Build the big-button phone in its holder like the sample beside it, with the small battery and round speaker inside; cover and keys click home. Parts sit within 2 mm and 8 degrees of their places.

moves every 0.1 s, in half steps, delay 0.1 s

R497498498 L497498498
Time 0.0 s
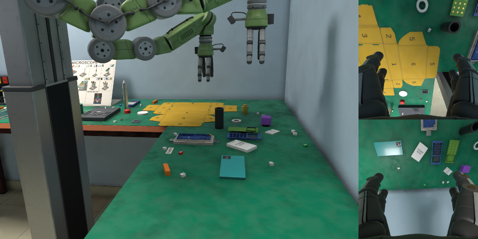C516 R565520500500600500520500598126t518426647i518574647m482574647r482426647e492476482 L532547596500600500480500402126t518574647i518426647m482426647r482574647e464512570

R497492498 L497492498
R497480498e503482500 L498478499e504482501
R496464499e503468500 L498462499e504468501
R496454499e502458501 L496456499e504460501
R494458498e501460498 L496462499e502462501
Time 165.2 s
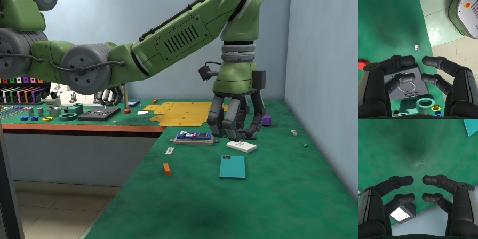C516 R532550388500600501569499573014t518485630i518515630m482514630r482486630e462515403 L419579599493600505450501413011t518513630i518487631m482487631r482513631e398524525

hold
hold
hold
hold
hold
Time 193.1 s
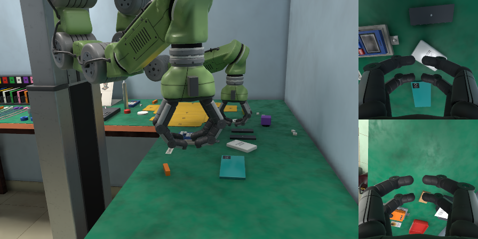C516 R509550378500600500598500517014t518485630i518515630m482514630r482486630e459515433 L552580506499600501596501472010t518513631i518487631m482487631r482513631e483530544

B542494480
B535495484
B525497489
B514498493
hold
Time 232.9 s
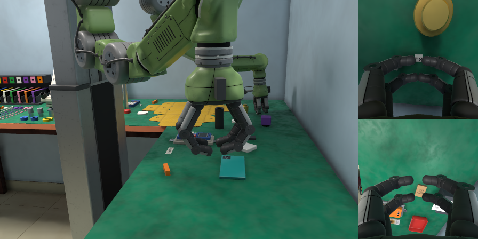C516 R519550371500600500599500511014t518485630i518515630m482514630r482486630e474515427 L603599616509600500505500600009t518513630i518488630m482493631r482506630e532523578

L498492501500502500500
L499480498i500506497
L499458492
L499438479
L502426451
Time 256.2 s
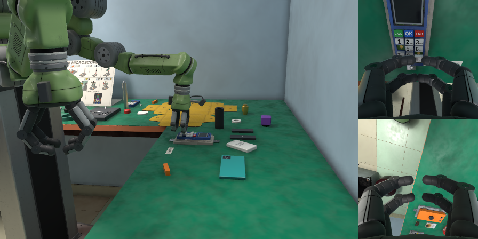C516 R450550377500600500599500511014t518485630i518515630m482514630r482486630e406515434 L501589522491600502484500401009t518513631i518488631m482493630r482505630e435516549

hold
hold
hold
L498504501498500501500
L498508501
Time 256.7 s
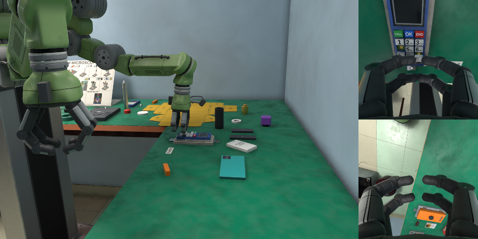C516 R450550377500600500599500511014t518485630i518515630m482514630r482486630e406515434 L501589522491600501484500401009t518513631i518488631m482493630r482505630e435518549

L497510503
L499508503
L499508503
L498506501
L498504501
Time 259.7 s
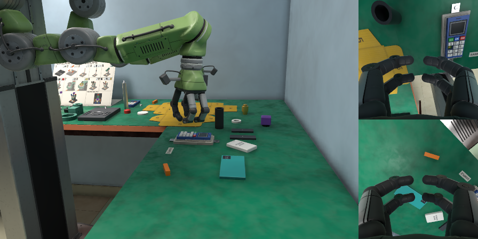C516 R509560454492600495450500587014t518485630i518515630m482514630r482486630e437505460 L518564558497600500466499406015t518516631i518485631m482486630r482515630e443517556

L515442588501512497500
L512446574501510497500
L507460555501508497500
L503470539501506497500
L501484521
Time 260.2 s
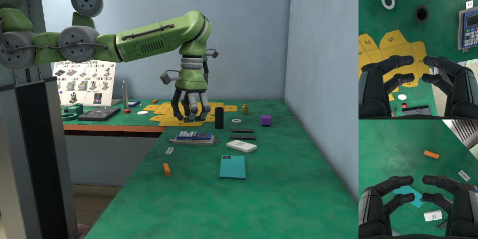C516 R509560454493600496450500586014t518485630i518515630m482514630r482486630e437504460 L523551578500600499458499409015t518516631i518485631m482486630r482515630e449509563

hold
hold
hold
hold
hold
L494498496
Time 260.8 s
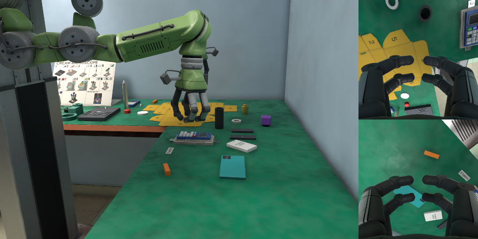C516 R509560454493600496450500586014t518485630i518515630m482514630r482486630e437504460 L523550580500600500457500410015t518516631i518485631m482486630r482515630e450508564

hold
hold
hold
B500500501
B501500505
B502501512
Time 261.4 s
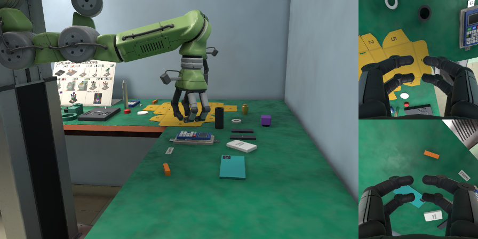C516 R509560454493600496450500586014t518485630i518515630m482514630r482486630e437504460 L522550579500600500457500410015t518516631i518485631m482486630r482515630e450509563

B503501519
B504502525
B505502531
B506503537
B507503543
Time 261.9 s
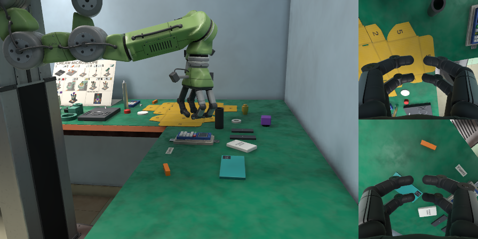C516 R515560464493600495443500582014t518485630i518515630m482514630r482486630e443504465 L519550590500600500464500407015t518516631i518485631m482486630r482515630e448509568

B508503548
B509503554
B510504559
B510505563
B511505567
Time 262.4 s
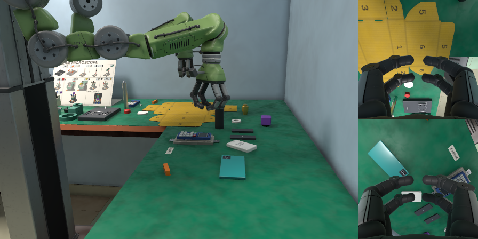C516 R527560490494600494429500571014t518485630i518515630m482514630r482486630e456504477 L508550614500600500482500402015t518516631i518485631m482486630r482515630e442509580

B511505572
B512505576
B512506578
B513506580
B514506583
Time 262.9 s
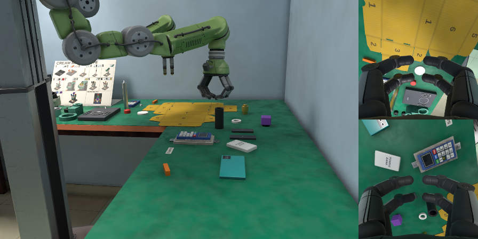C516 R536560530496600492413500550014t518485630i518515630m482514630r482486630e470504500 L484550645500600500508500400015t518516631i518485631m482486630r482515630e429508595

B514506586
B514507586
B514507587
B514506588
B514506588
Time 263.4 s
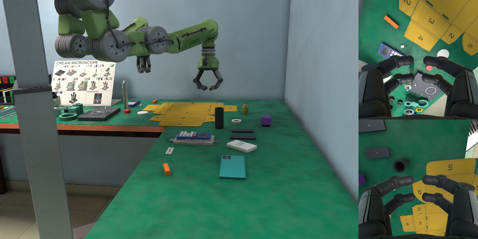C516 R532560579498600491402500520014t518485630i518515630m482514630r482486630e479504529 L447550673500600500539500408015t518516631i518485631m482486630r482515630e410508608

B514507587
B514507586
B513506584
B513506583
B513506580
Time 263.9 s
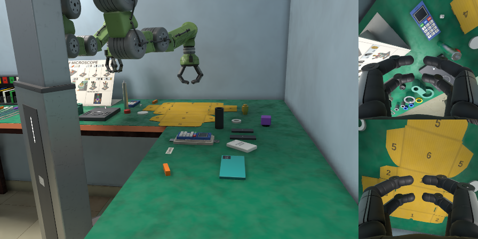C516 R512560625501600491401500488014t518485630i518515630m482514630r482486630e477504561 L402550687500600500566500425015t518516631i518485631m482486630r482515630e388508614

B512505577
B512505574
B511505570
B511505567
B510504562
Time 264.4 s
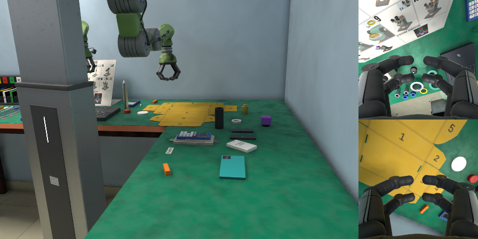C516 R484560658503600492408500461014t518485630i518515630m482514630r482486630e468504587 L361550687500600500584500446015t518516631i518485631m482486630r482515630e368508613

B509504557
B508504551
B508503546
B507502541
B506502536
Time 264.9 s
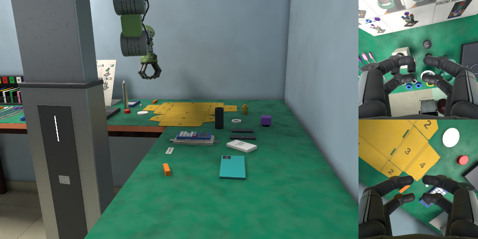C516 R458560676505600493418500443014t518485630i518515630m482514630r482486630e457504604 L332550680500600500593500464015t518516631i518485631m482486630r482515630e353508609

B505502529
B504502523
B502501516
B501501510
hold
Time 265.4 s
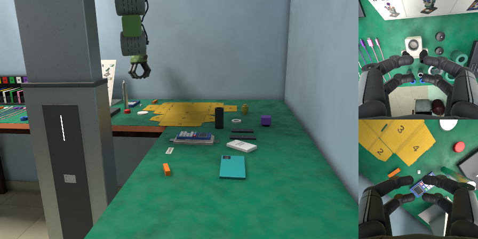C516 R444560684506600493424500435014t518485630i518515630m482514630r482486630e450504611 L318550675500600500596500474015t518516631i518485631m482486630r482515630e347508606

hold
hold
hold
hold
hold
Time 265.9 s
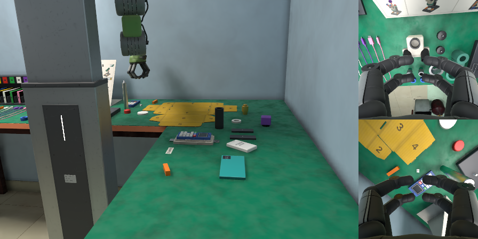C516 R443560684506600493424500435014t518485630i518515630m482514630r482486630e450504612 L317550674500600500597500474015t518516631i518485631m482486630r482515630e346508605

R503522495500496500500
R505550495500492500500
R509576494500490500500
R511586494500488500500
R509584492500488500500
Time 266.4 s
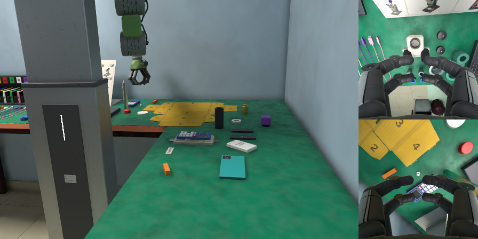C516 R444572684506600493428500431014t518485630i518515630m482514630r482486630e450509611 L317550674500600500597500474015t518516631i518485631m482486630r482515630e346509605

R507572495502488500500
R505556495502492500500
R505538495502494502500
R504518497
hold
